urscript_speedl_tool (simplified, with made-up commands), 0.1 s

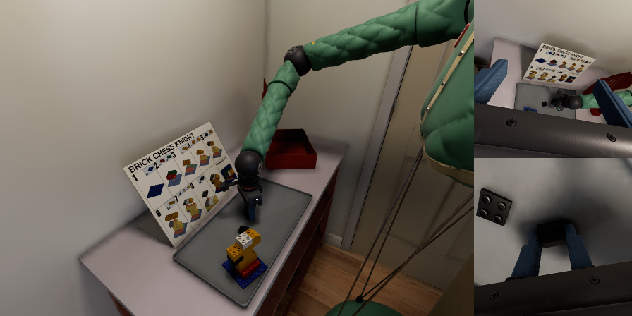R 21 595 627, 0 100 1, -35 0 94, 30. L -232 -34 276, -33 64 70, 61 -42 67, 110. Camera 1437, -2 50 87, 100 4 0

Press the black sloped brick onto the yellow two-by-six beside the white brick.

right: speedl(in_tool([0.028, -0.049, -0.172, -0.01, -0.01, 0.60]), a=5)
right: rq_move(255)
left: speedl(in_tool([0.000, 0.000, 0.000, 0.00, 0.00, 0.00]), a=5)
left: rq_move(0)
